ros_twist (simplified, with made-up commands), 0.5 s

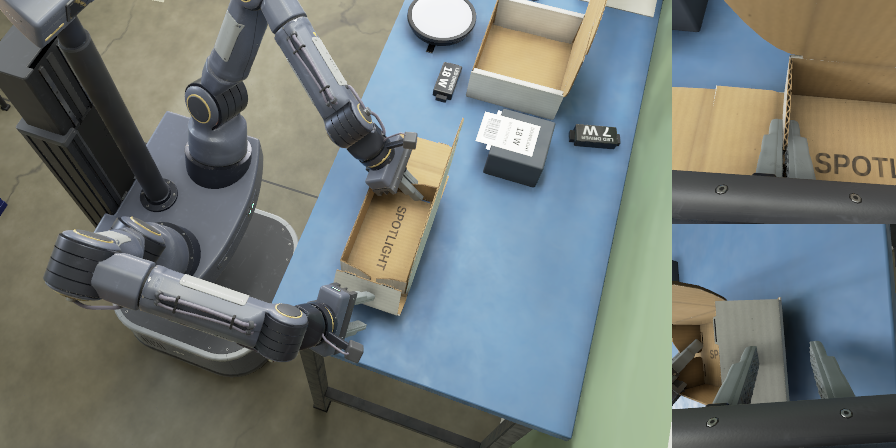R 548 -184 72, 38 57 -73, 1 -79 -62, 46. L 560 109 20, 65 1 -76, 1 -100 0, 2. Base. Camera 675 -559 1197, -19 41 -89, 93 36 -3

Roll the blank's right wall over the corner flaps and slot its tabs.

right_twist: {linear: {x: 0.020, y: 0.112, z: 0.006}, angular: {x: -0.04, y: -0.26, z: -0.20}}
right_gripper: {position: 0.046}
left_twist: {linear: {x: -0.001, y: 0.000, z: 0.000}, angular: {x: 0.00, y: 0.00, z: 0.00}}
left_gripper: {position: 0.000}
cmd_vel: {linear: {x: 0.000, y: 0.000}, angular: {z: 0.000}}
